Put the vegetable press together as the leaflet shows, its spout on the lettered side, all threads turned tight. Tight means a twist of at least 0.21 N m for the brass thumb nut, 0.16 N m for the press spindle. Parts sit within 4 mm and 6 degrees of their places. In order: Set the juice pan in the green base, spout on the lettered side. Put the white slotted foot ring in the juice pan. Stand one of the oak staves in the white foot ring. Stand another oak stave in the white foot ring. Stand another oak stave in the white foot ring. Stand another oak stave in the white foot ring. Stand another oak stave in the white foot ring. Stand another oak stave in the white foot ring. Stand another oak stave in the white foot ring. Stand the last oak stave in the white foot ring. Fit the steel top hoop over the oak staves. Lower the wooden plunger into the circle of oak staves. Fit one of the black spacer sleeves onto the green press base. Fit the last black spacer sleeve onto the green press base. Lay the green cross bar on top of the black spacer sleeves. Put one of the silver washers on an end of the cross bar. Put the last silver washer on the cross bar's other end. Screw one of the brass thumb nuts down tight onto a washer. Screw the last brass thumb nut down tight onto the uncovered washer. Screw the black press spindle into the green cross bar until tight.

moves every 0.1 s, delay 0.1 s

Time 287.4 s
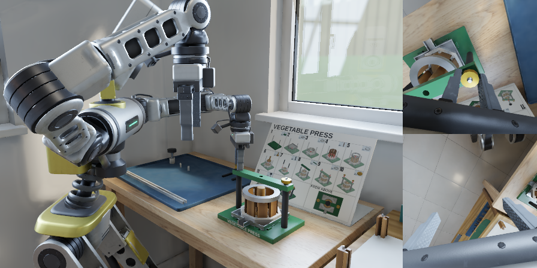C513 R494535411500600500511500599110e442513373 L530592522499600500504500600029e503543588

L500500500500554500500
L500500500500555500500
L500500500500542500500
L500500500500520500500
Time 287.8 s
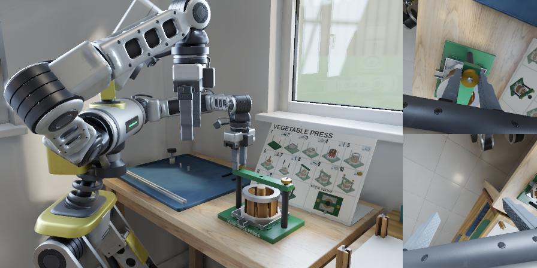C513 R494535411500600500511500599110e442513373 L530592522499600501577500564029e503544588

hold
hold
L500500500500500500510
L500500500500500500509
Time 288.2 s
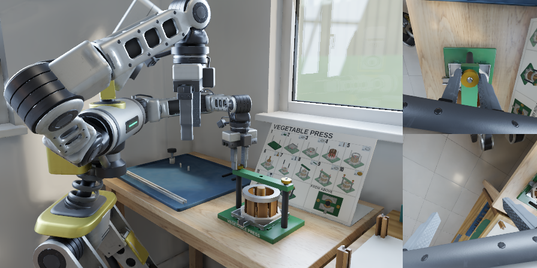C513 R494535411500600500511500599110e442513373 L530592522499600501587500550029e503544587

hold
hold
L500500500500496500500
L500500500500476500500
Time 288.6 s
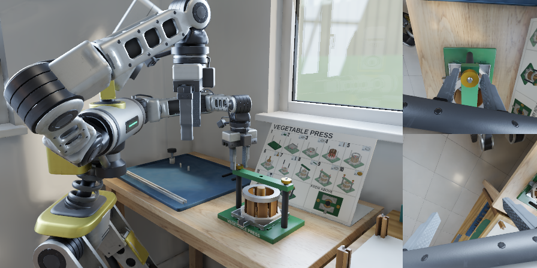C513 R494535411500600500511500599110e442513373 L530592522499600501587500550038e503544587

L500500500500456500500
L500500500500447500500e499497502
L500500500500446500500
L500500500500446500500
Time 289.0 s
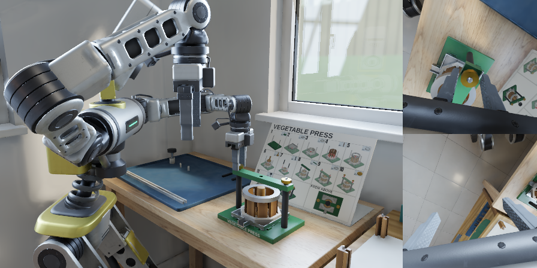C513 R494535411500600500511500599110e442513373 L530592522499600500547500588038e503543588

L500501500500445500500
L500500500500445500500e499496501
L500500500500446500500
L500499500500446500500
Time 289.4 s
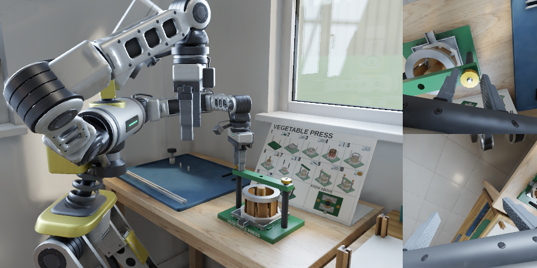C513 R494536411500600500511500599110e442513373 L530592522499600500466500594038e503542588

L500499500500445499500
L500500500500445499500
L500500500500446500500
L500500500500446500500e500496499
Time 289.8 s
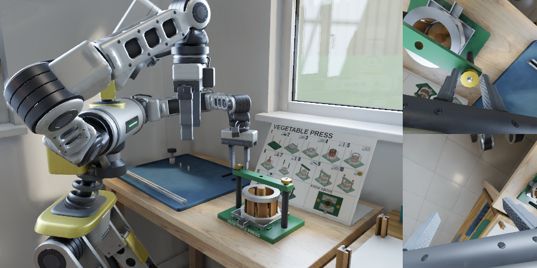C513 R494535411500600500511500599110e442513373 L530592522500600500407501538038e502542588

L500500500500445500500
L500500500500445500500
L500500500499446500500
L500500500500446500500
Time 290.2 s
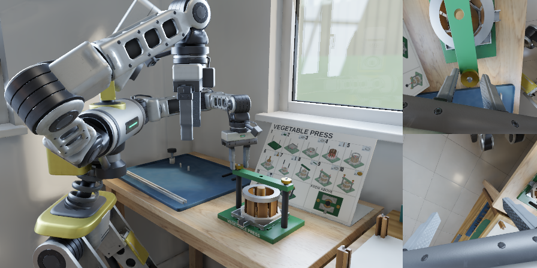C513 R494535411500600500511500599110e442514373 L530592522500600500410500457038e502541588

L500500500500449500500
L500500500500469500500e500497500
L500500500500489500500
hold
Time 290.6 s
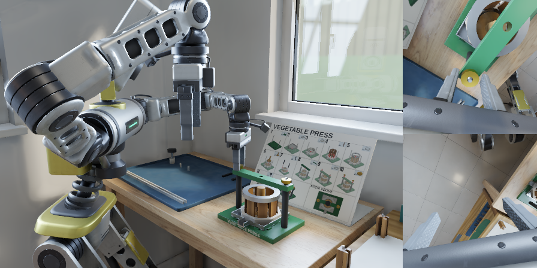C513 R494535411500600500511500599110e442513373 L530592522500600500457500410038e502540588

hold
L500500500500501500462
hold
hold
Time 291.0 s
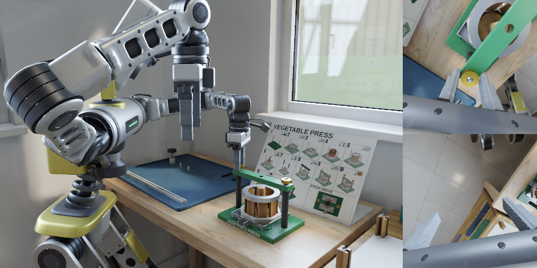C513 R494535411500600500511500599110e442513373 L530592522501600500459500409029e502540588

hold
L500500500500504500500
L500500500500523500500
L500500500500544500500
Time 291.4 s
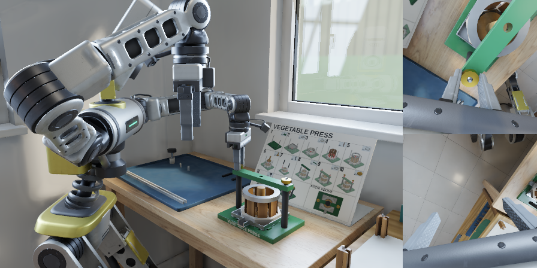C513 R494535411500600500511500599110e442513373 L530592522501600500452500412029e502540588

L500500500500553500500
L500500500500554500500e500501500
L500500500500554500500
L500500500500555500500
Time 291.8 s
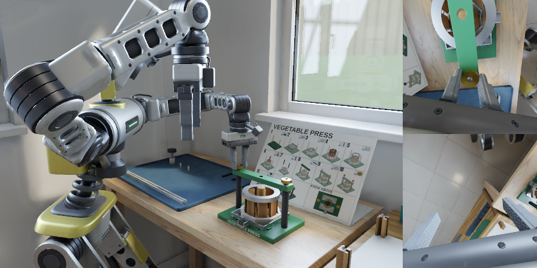C513 R494535411500600500511500599110e442513373 L530592522500600500404500473029e502541588

L500500500500555500500
L500500500500554500500e500499500
L500500500500555500500
L499500500500555500500
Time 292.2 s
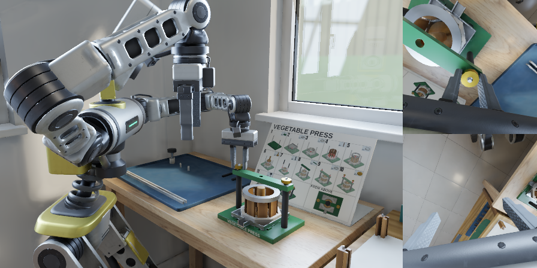C513 R494535411500600500511500599110e442513373 L530592522500600499415500552029e502542588

L499500500500555500500
L499500500500556500500
L500500500500556500500
L500500500500555500500e500499500
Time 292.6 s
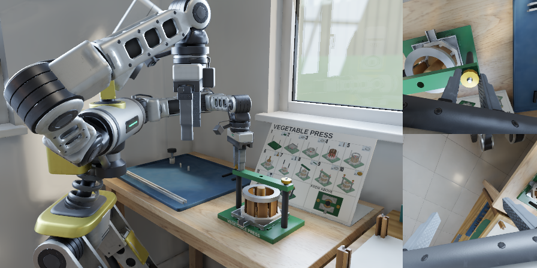C513 R494535411500600500511500599110e442513373 L530592521499600500482500598030e503543588

L500500500500555500500
L500500500500555500500
L500500500500556500500
L500500500500552500500
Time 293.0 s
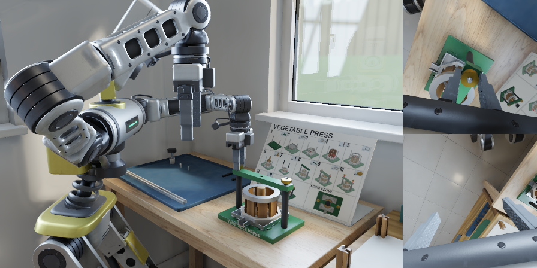C513 R494535411500600500511500599110e442513373 L530592522499600500561500579030e503543588

L500500500500532500500
L500500500500511500500
hold
hold
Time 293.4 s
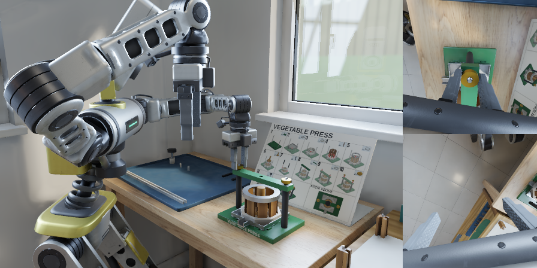C513 R494535411500600500511500599110e442513373 L530592522500600500586500551029e503544588

L500500500500501500535
hold
hold
hold
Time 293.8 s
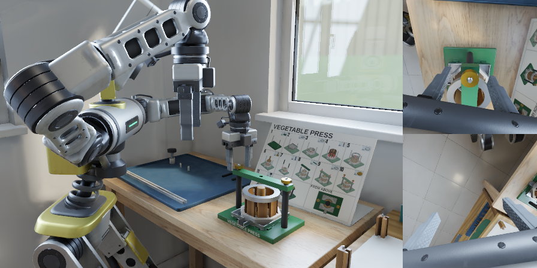C513 R494535411500600500511500599110e442513373 L530592522500600500587500550064e503544588

L500499500
L499490501
L498482504500498500500
L495485513500492500500
L491492524500486500500
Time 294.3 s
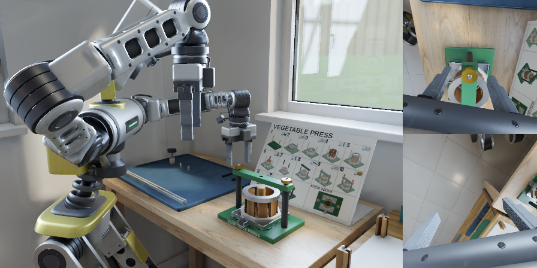C513 R494535411500600500511500599110e442513373 L530587523500600500585500552064e502542588

L487497534500480500500e478497530
L484499541500476500500e471497535
L482501545500474500500
L481502547500473501500
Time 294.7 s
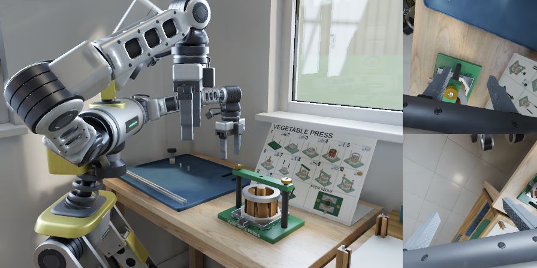C513 R494535411500600500511500599110e442513373 L523586539500600500564500577064e493541600

L481503548500472501500
L481503547500472501500
L480504547500472500500
L480504547501473500500
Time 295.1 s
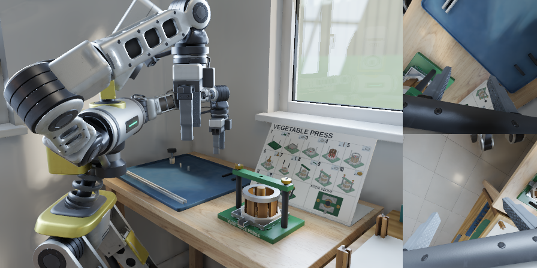C513 R494535411500600500511500599110e442513373 L514587560500600499526501597064e473543615

L480504547501473501500
L480504547500472501500
L479505547500472500500
L479505547500473500500e451505505
